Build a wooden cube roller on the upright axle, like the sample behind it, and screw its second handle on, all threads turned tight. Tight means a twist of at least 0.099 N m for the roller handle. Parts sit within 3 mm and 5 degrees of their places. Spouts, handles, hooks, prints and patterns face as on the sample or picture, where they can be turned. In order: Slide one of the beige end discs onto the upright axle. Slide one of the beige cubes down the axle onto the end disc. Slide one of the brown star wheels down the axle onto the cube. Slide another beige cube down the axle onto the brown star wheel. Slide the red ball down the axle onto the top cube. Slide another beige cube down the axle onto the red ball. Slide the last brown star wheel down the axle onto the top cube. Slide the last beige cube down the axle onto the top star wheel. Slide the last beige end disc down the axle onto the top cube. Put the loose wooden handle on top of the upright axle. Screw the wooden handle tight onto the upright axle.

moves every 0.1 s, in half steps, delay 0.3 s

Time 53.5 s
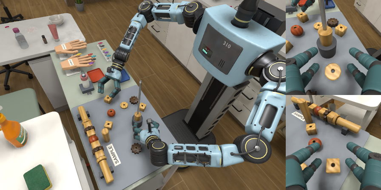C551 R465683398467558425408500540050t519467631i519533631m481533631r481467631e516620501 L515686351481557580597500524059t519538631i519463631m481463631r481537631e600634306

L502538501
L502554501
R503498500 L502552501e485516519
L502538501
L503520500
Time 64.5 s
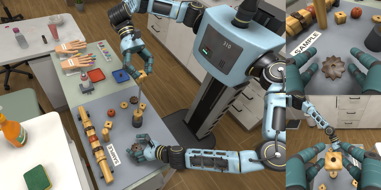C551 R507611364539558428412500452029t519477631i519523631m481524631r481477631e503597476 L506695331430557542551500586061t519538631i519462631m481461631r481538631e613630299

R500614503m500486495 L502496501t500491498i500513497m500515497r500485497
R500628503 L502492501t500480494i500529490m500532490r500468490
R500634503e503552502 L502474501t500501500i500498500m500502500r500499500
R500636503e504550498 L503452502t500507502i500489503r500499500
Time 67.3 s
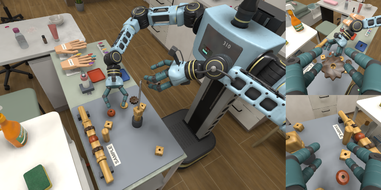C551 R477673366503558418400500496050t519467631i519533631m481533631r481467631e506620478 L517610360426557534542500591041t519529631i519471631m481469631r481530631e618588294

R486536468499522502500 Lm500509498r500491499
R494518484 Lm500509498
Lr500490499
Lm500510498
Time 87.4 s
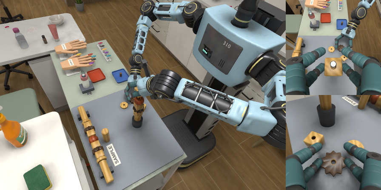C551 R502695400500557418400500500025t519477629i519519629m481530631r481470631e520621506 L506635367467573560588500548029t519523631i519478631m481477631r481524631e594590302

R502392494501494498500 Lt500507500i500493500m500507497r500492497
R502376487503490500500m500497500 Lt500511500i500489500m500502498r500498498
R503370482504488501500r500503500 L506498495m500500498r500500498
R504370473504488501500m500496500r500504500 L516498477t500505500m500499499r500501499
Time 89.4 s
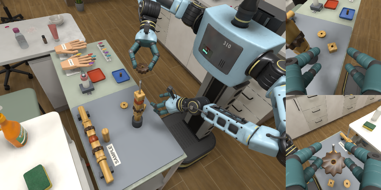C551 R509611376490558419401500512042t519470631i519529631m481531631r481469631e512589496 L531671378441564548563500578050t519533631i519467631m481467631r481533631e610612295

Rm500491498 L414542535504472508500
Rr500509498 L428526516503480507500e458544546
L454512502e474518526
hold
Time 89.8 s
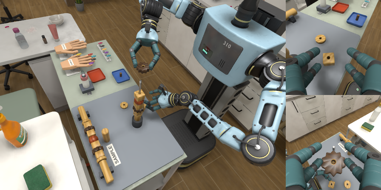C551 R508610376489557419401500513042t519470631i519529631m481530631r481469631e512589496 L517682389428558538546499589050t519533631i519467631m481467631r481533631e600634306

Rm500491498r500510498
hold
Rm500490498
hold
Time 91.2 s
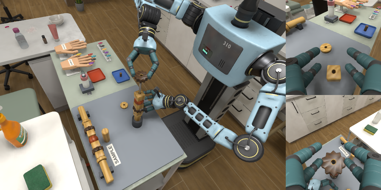C551 R507613363491558419401500512042t519470631i519529631m481530631r481470631e507586484 L513683388420546538542500591050t519533631i519467631m481467631r481533631e605643310

R502584501r500512498
R502590501
R504578501m500487498e494530498
R503550502r500513498e497516498
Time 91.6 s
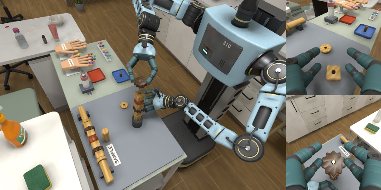C551 R507624363491557419401500512042t519470631i519529631m481530631r481470631e506590484 L512683388419546538542500591050t519533631i519467631m481467631r481533631e605643310

R503526502
hold
Rt500494499i500506500m500493498r500507498
Rt500489499i500511500m500500499r500500499
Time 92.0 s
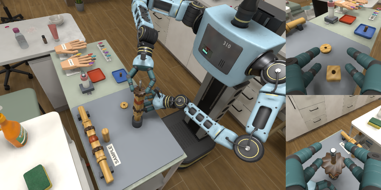C551 R507632363491557419401501512042t519470631i519529631m481530631r481470631e506594484 L512683389419546538542500591050t519533631i519467631m481467631r481533631e605643310

R502502504m500501499r500499499
R506500523t500495500i500507500m500503500r500497500
R504502549500498500500m500504500r500496500
R493510580502490501500m500506500r500495500
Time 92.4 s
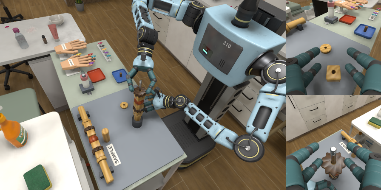C551 R507632363490557419401500512059t519461631i519537631m481531631r481468631e506594484 L512683389419546538542500591050t519533631i519467631m481467631r481533631e605643310

R476520600503480500500m500507500r500494500
R455538606504468501500r500495500
R443552599503460500500r500496500
R436568585503456500500
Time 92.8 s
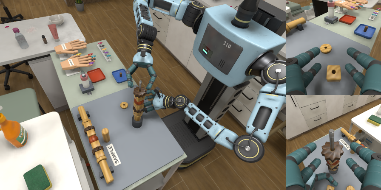C551 R506634374494558419400500507063t519460631i519540631m481537631r481464631e510596495 L513683389419546538542500591050t519533631i519467631m481467631r481533631e605643310

R435582572502458501500t500501500i500499500m500498500r500501500 L501500498
R441598556500464500500t500506500i500492500m500491500r500509500
R449610542500470500500t500501500i500499500m500499500r500501500
R462620522500480500500t500507499i500489499m500490499r500511499e481538467
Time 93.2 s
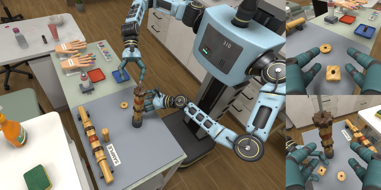C551 R494647391515560421402500481062t519461631i519540631m481539631r481461631e515603505 L512683389419546538542500591050t519533631i519467631m481467631r481533631e605643310

R475624504499488502500t500499500i500501500m500503500r500498500e480540462
R491626489499500502500i500502500r500497500e481546457
R500622478497506500500e488550462
R508602474497510500500
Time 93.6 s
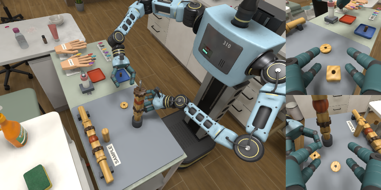C551 R488665395525559423405501470051t519466630i519533631m481533631r481468631e513610500 L512683389419546538542500591050t519533631i519467631m481467631r481533631e605643310

R512578476497512500500m500501500
R510544482
R506520492
hold
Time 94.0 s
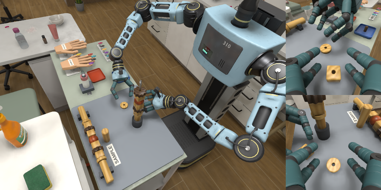C551 R488683391522557421404501474058t519463631i519537631m481537631r481463631e511618494 L512683389419546538542500591050t519533631i519467631m481467631r481533631e605643310

R503500500
hold
hold
L503518500
L504538501e521532519
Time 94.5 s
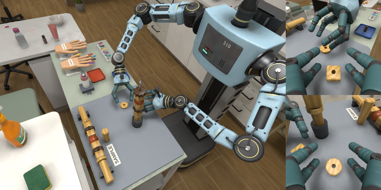C551 R489686390520557421403500476058t519463631i519537631m481537631r481463631e511619494 L512683389419546538542500591050t519533631i519467631m481467631r481533631e605643310

L504552501500500503500e525540527
L504552501e522536525
L503538500e510522517
L503522500500500500500e504512508
hold
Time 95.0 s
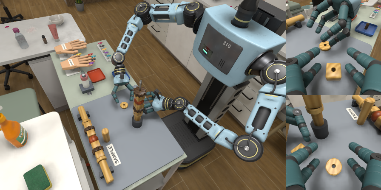C551 R489686390520557421403500476058t519463631i519537631m481537631r481463631e511619494 L513690389419545538542500591050t519533631i519467631m481467631r481533631e608648313

hold
hold
Lt500494500i500506500m500506500r500494500
Lt500497500i500505500m500505499r500496500
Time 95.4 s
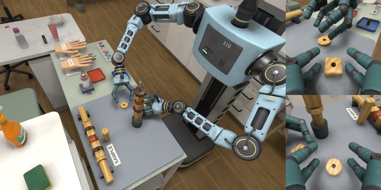C551 R489686390520557421403500476058t519463631i519537631m481537631r481463631e511619494 L513693389419545538542500591050t519533631i519467631m481467631r481533631e609650314

Lt500486497i500521495m500522494r500479495
Lt500495500i500505500m500505500r500495500
Lt500496501i500504501m500503501r500497501
Lt500497500i500505500m500508499r500492499
Lt500485494i500524490m500526490r500474490
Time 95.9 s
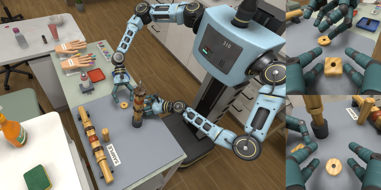C551 R489686390520557421403500476058t519463631i519537631m481537631r481463631e511619494 L513693389419545538542500591030t519524630i519478629m481476630r481524630e609650314

Lt500475488i500537479m500539479r500461479
Lt500504502i500492502m500501500r500499500
Li500480508r500499501
Lm500501501
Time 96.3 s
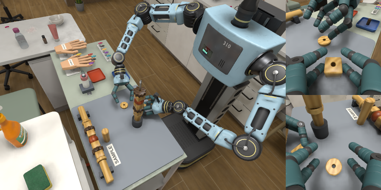C551 R489686390520557421403500476058t519463631i519537631m481537631r481463631e511619494 L513693389419545538542500591000t519510625i519497623m481477630r481523630e609650314

L502498501e520522517
Lm500503500e540542533
L502500501m500504500r500496500e557556552
Le560558561
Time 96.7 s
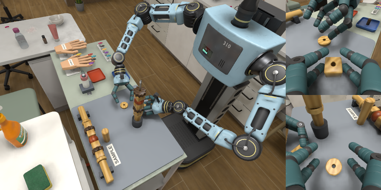C551 R489686390520557421403500476058t519463631i519537631m481537631r481463631e511619494 L513693389419545538542500591025t519522631i519480631m481475631r481525632e610651315

Le558556570
Lm500505499r500495499e557554579
Le554550587
L502498497r500495498e546540581
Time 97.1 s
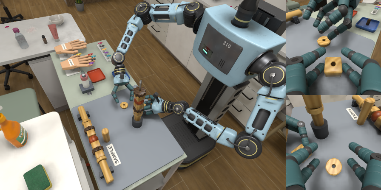C551 R489686390520557421403500476058t519463631i519537631m481537631r481463631e511619494 L513693389419545538543500590028t519522631i519478631m481475632r481524632e619660324

L502496497m500506498r500494498
L507486497499500502500
L516470499499504502500r500494498
L534450497498510499500m500507498
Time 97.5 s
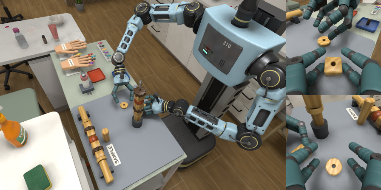C551 R489686390520557421403500476058t519463631i519537631m481537631r481463631e511619493 L513693389420545538543499590028t519522631i519478631m481476632r481524632e627667337

L560430491498522496500r500493498
L577414483498532496500m500507498
L582402474498538496500
L572392467498540496500m500507498r500492498
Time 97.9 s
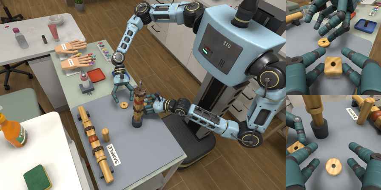C551 R489686390520557421403500476058t519463631i519537631m481537631r481463631e511619493 L516688388421546541546500589028t519523631i519478631m481476631r481524631e630665332

L556384461498538496500m500508498
L540378457498536499500
L523376453498532499500r500491498
L508374447500530500500
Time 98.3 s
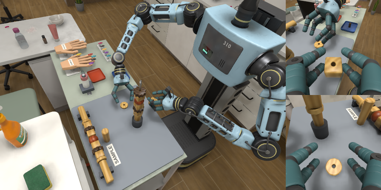C551 R489686390520557421403500476058t519463631i519537631m481537631r481463631e511619493 L529671384432548555563500578029t519523631i519478631m481476631r481524631e631652313

L493374444500528500500m500509497
L480376442502524501500r500491497
L470378442503522502500r500490497
L461382441503518502500
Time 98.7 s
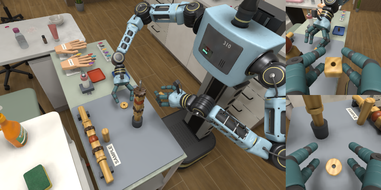C551 R489686390520557421403500476058t519463631i519537631m481537631r481463631e511619494 L532651376443550566576500565029t519523631i519478631m481476631r481524631e628639302

L454386441503516502500
L448390442503512502500m500510498
L442396443505510503500r500490498
L445408449505508503500r500489498
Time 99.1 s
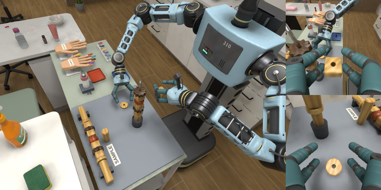C551 R489686390520557421403500476058t519463631i519537631m481537631r481463631e511619494 L527630366452548573584500555029t519523631i519478631m481476631r481524631e617633300

L452424457m500511497
L465446470r500489497
L481470482500500503500
L495486494m500512497
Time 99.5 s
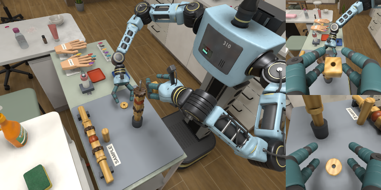C551 R489686390520557421403500476058t519463631i519537631m481537631r481463631e511619494 L517613356457546578587500549029t519523631i519478631m481476631r481523631e604627301

Lr500489497
L503498502500500500500r500488497
L502500501
Lm500513497r500488496
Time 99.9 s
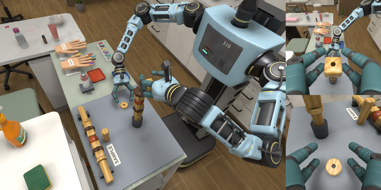C551 R489686390520557421403500476058t519463631i519537631m481537631r481463631e511619494 L514608353457545578588500548029t519523631i519478631m481476631r481523631e601625302

L503500500
hold
hold
Lm500514496
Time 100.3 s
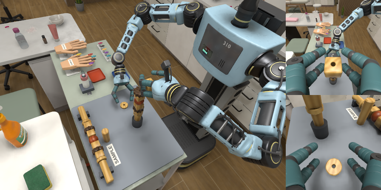C551 R489686390520557421403500476058t519463631i519537631m481537631r481463631e511619494 L513608354457545578588500548029t519523631i519478631m481476631r481523631e601625302

hold
R502510501 L496500512r500487496
R502528501 L485500529
R500546503499500502500 L475500546m500515496
R500552503 L467500558
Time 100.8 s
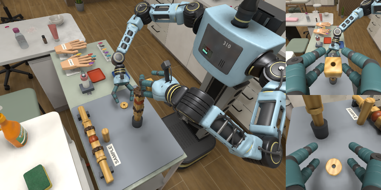C551 R489686390520557421403500476058t519463631i519537631m481537631r481463631e511619494 L513608354457545578588500548029t519523631i519478631m481476631r481523631e601625302

R502542501 L471504555500498500500
R502526501t500501500i500499500m500499500r500501500 L480514542r500486496
Rt500508500i500493500m500493500r500507500e503516495 L491520523m500515495
R503502500t500510499i500485498m500485498r500515498 L499524509
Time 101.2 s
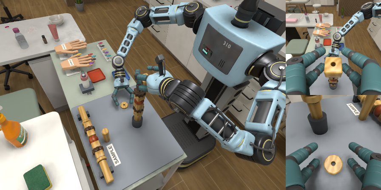C551 R488694391520557420403500476058t519463631i519537631m481537631r481463631e512624491 L508609362457546578588500548029t519523631i519478631m481477631r481523631e595625305

Rt500505500i500495500m500495500r500505500 L502536501
Rt500504500i500495500m500495500r500505500 L503558500
R503496500t500508499i500489498m500488498r500512498 L503570500m500515495r500485496
R503494500t500520494i500471490m500470490r500530490 L503570500m500516495
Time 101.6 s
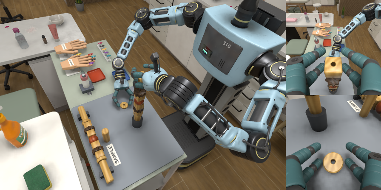C551 R489696391520557420403500476041t519471631i519528630m481529630r481471630e512626491 L507614365456545578587500549029t519523631i519478631m481477631r481524631e594627306

R503480500t500527489i500460479m500458479r500542479 L503554500e516518501
R502460501t500494502i500509503m500500501r500501501 L503532500
R504428501 Lr500484495
R507400500 Lt500501500i500499500m500515495r500485495
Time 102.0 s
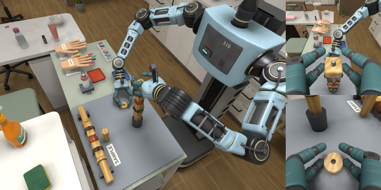C551 R489695390520557420403500476000t519489625i519504623m481526630r481473631e512625492 L507624365456545578587500549029t519523631i519478631m481477631r481524631e598633306

R512380496502496501500 L504500501t500511500i500489500m500504497r500496497
R516372494m500497500 Lm500502497r500498497
R521370490503494500500i500502500r500503499e497440518 L510500485m500500498r500499498
R524370490503492500500 L522500464m500499499r500500499
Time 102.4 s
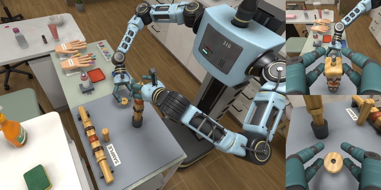C551 R489680390520557420403499476034t519474631i519525631m481529632r481472632e512618496 L507626365456545578587500549033t519525631i519476631m481477631r481524631e599633306

R528370488m500496499r500504499 L530502433500494500500m500498500r500502500
R530370485500492500500 L532506405498486499500m500497500r500503500
R533370481500494500500r500504499 L519514396497474498500m500495501r500505501
R532372479500494500500m500496499 L498526406495464497500m500493501r500506501
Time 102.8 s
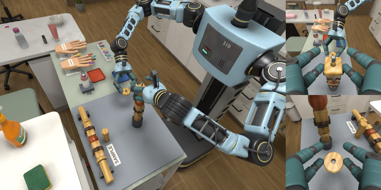C551 R493658389522559422404500472037t519474631i519527631m481528632r481472631e512608499 L509626360456545577587500550050t519533631i519467631m481474630r481526630e602633304

R533372474m500495499r500505499e491460484 L473536427495456497500m500494501r500506501
R532376471e489456478 L459542444495454497500t500499500i500501500m500498501r500502501
R534380465498502499500m500495498 L450548460495452497500t500497500i500504500m500504500r500496500
R535384456498506499500 L446554469495452497500t500492499i500512498m500512498r500488498
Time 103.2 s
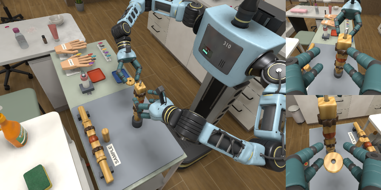C551 R498636385524559423405499470037t519474631i519527631m481528632r481472631e512602499 L509630344443548567576500565050t519533631i519467631m481469630r481531630e611632301

R533400452496510499500m500494499r500506499 L442556479496452495500t500496499i500506499m500505499r500495499
R528422453496512499500m500494499 L439560486496452495500t500501500i500498500m500497500r500503500
R518452467496510499500 L436566494496450495500
R510476482r500507498 L430570502496450495500m500495501r500506501
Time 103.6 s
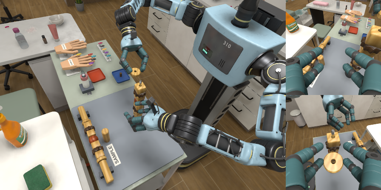C551 R503617378522559422404500472037t519474631i519527631m481528631r481472631e510595495 L500639337429551548556500583037t519528630i519474630m481475630r481525630e612634302

L427574510498452496500r500503501
Rm500493499 L425578516498452496500
L425582521498452496500
Rr500507499 L424584525498452496500
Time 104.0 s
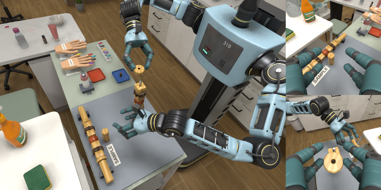C551 R505611374519558421403500476037t519474631i519527631m481528631r481472631e509592492 L488651335420554526530499595045t519531631i519469631m481469631r481531631e605638306

L430578527498456496500e431534581
Rr500508499 L443566526498464499500e440524572
Rm500492499 L461546521498476499500
hold
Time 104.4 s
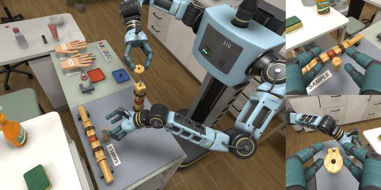C551 R505611374519557420403500477037t519474631i519527631m481528631r481472631e509592492 L474666338418557504504499600046t519531631i519469631m481469631r481531631e594645319

hold
hold
Rr500509498
Rm500491498
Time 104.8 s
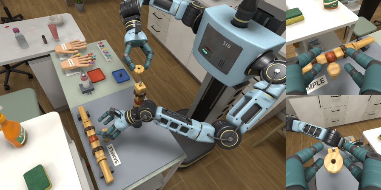C551 R505611374519557420403500476037t519474631i519527631m481528631r481472631e509592492 L469672340418558495493500600046t519531631i519469631m481469631r481531631e589646325

R503498500
L502498501
hold
Rr500510498 L502498501
hold
Rm500490498
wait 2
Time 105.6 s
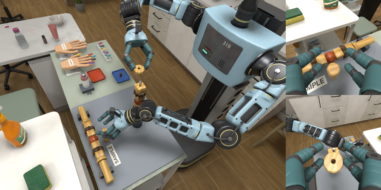C551 R505611374519557420403500476037t519474631i519527631m481527631r481472631e509592492 L469671341418558495493500600046t519531631i519469631m481469631r481531631e588646325

R505500489r500511498 L503510500
R508500471e491488471 L504530501
R513502453e487482456 L504546501502498501500
R514504441 L506554499
R514510449500500500500m500489497r500511497 L504542498
R510516468 L503526500t500499500i500501500m500501500r500499500
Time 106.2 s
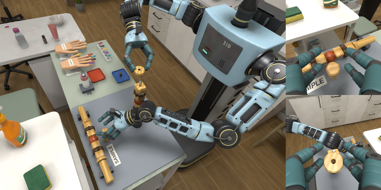C551 R506611370519557420403500476037t519474631i519527631m481527631r481473631e508591489 L469675341418557494493500600046t519531631i519469631m481469631r481531631e589648326

R506522487 Lt500489500i500511500m500511500r500489500
R504524498 L502502501t500491498i500514497m500514497r500486497
R503532502r500512497 Lt500496500i500504500m500504500r500495500
R503538500 L503500500t500498500i500502500m500502500r500497500
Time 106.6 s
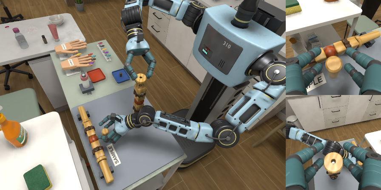C551 R507614363519557420403500476037t519474631i519527631m481527631r481473631e506590483 L469681341418557494493499600035t519525631i519474631m481474631r481527631e590649328

R503536500 L503498500t500488497i500517495m500519494r500481494
R503524500 L503494500t500475489i500535482m500536482r500464481
Rm500488498 L508480499499504502500t500472485i500540474m500543473r500457472
Rt500498500i500501500m500490498r500511497 L514462498499508502500t500509504i500487505m500500501r500499501
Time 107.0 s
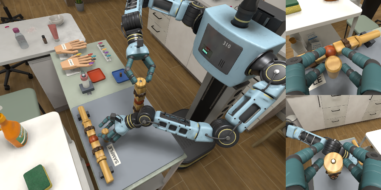C551 R507619363519557420403500476037t519474631i519527631m481527631r481473631e506592483 L469681341418557494493499600023t519520630i519481630m481478630r481522631e590649328

Rt500489500i500511500m500500499r500500499 L532438493499516502500t500513506r500500501
R503502502m500502499r500498499 L554418486500528500500i500482507
R499502516m500504499r500497499 L573402483500538500500t500506502e557454408
R494500537m500505500r500496500 L584394485500544500500i500496501m500503500r500497500
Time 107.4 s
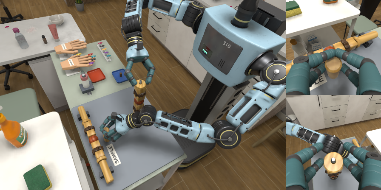C551 R507621363519557420403500476042t519471631i519529631m481528631r481472631e506593483 L471676340418557497496500600009t519515629i519489628m481478631r481522631e592648325

R485512563498498499500m500506500r500494500 L585390491500544503500i500499501
R478536584492492497500m500506501r500493501 L586388496502544501500m500504500r500496500
R473570584486486495500 L583386500502542501500r500496499
R474602565480482493500e521568547 L581386503500538500500m500504499
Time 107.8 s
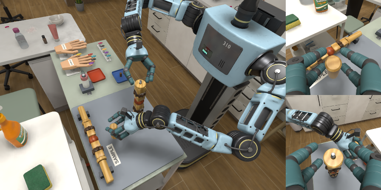C551 R506621368519557420403500476058t519463631i519537631m481533630r481468630e507594488 L484660338419556515519500598025t519521631i519480631m481478632r481522632e602641310

R479622541476480493500m500502500e514572525 L579386506500536500500m500505499r500495499
R482634522475480490500r500499500e506578499 L578384511500532500500r500495498
R486638510472480491500e502592480 L576386517500528500500m500505498
R489638502474480489500e505610465 L575384526500524500500
